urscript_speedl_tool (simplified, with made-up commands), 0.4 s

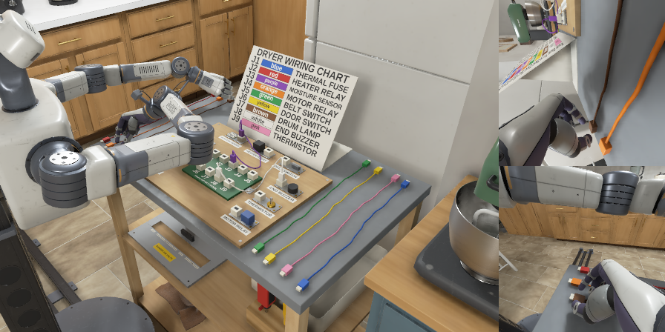R -443 760 1253, -46 77 -45, -70 0 72, 10, tips 15 29 124, 15 64 125, 6 44 75, -10 40 66, -22 39 59. L -95 761 1588, 59 60 54, -67 0 74, 10, tips 15 -29 124, 16 -65 125, 6 -44 74, -10 -40 66, -22 -39 60. Base. Camera 789, -1 57 82, 100 2 0

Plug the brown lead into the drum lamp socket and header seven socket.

right: speedl(in_tool([-0.020, 0.000, 0.022, 0.00, 0.00, 0.00]), a=5)
right: rq_move(227)
right: set_thumb([0.000, 0.000, 0.000])
right: set_index([0.000, 0.000, 0.000])
right: set_middle([0.000, 0.000, 0.000])
right: set_ring([0.000, 0.000, 0.000])
right: set_little([0.000, 0.000, 0.000])
left: speedl(in_tool([0.021, 0.000, 0.015, -0.02, 0.02, -0.01]), a=5)
left: rq_move(227)
left: set_thumb([0.000, 0.000, 0.000])
left: set_index([0.000, 0.000, 0.000])
left: set_middle([0.000, 0.000, 0.000])
left: set_ring([0.000, 0.000, 0.000])
left: set_little([0.000, 0.000, 0.000])
set_base([0.000, 0.000, 0.000])
